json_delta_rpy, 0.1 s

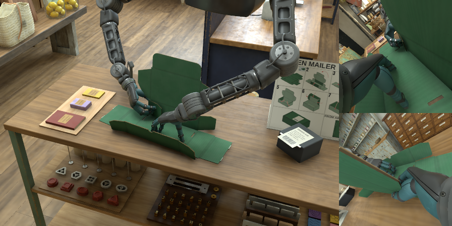R 387 -100 893, -34 87 -35, 93 25 -29, 8, tips 15 43 123, 21 62 125, 4 68 124, -13 69 121. L 481 38 855, -2 -4 -100, -2 100 -4, 94, tips 17 12 123, 21 -95 127, 5 -98 124, -13 -102 122. Base. Camera 1488 665 1776, -70 -44 -57, -53 85 1

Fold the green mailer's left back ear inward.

{"right": {"grip": 0.00, "thumb": {"thumb_x": -0.1, "thumb_y": -1.4, "thumb_z": 0.9}}, "left": {"grip": 0.79, "thumb": {"thumb_x": 0.0, "thumb_y": 1.4, "thumb_z": -0.4}, "index": {"index_x": 0.0, "index_y": -1.0, "index_z": -0.3}}}
